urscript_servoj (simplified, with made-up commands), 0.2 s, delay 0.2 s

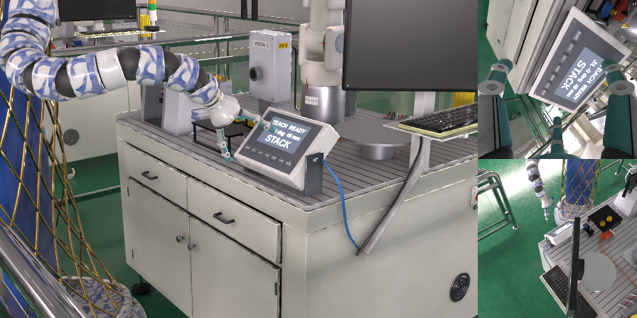R joints 2 1 29 28 83 -22 -31, 681 -176 351, 47 51 -72, 52 51 69, 142, tips 0 -82 146, 71 41 147, -71 41 147. Torso joints 760. Camera 916 -1732 804, -15 94 -32, 99 16 -1
servoj([0.0348, 0.0136, 0.5006, 0.4849, 1.4439, -0.3829, -0.5462])
rq_move(0)
set_thumb([0.000, -0.082, 0.146])
set_index([0.071, 0.041, 0.147])
set_middle([-0.071, 0.041, 0.147])
set_torso([0.760])

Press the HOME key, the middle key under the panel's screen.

halt
